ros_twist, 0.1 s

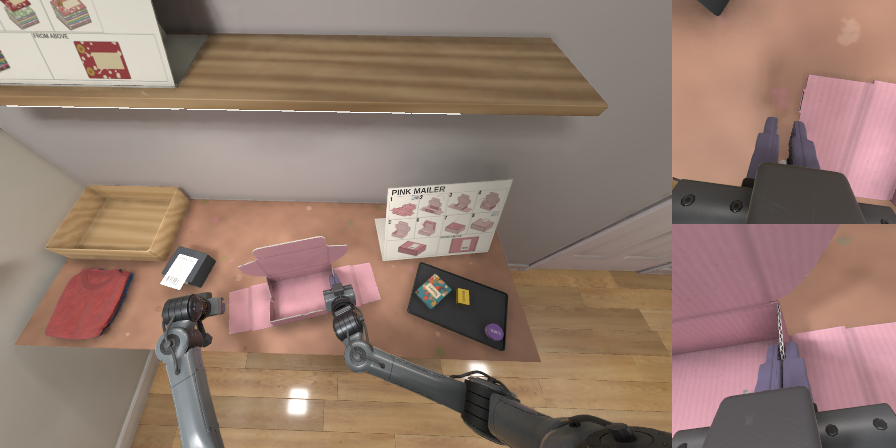R 462 -76 50, 82 -2 -57, -4 -100 -1, 6. L 472 321 47, 20 -1 -98, -6 -100 0, 14. Base. Camera 224 -18 878, 47 -13 -87, -27 -96 0

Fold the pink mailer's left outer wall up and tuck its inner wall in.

right_twist: {linear: {x: 0.000, y: 0.000, z: 0.000}, angular: {x: 0.00, y: 0.00, z: 0.00}}
right_gripper: {position: 0.000}
left_twist: {linear: {x: 0.000, y: 0.010, z: -0.005}, angular: {x: 0.00, y: 0.00, z: 0.00}}
left_gripper: {position: 0.014}
cmd_vel: {linear: {x: 0.000, y: 0.000}, angular: {z: 0.00}}
